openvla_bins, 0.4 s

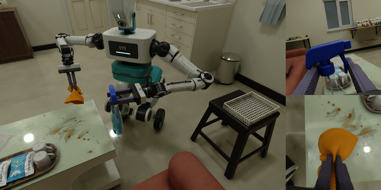R -457 -37 1128, 10 95 28, -97 16 -20, 10. L -160 18 837, -96 18 -22, -29 -55 78, 62. Base. Camera 822, -2 -81 -59

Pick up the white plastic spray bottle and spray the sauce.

129 129 127 128 128 128 12 129 128 128 128 128 128 119 132 128 115
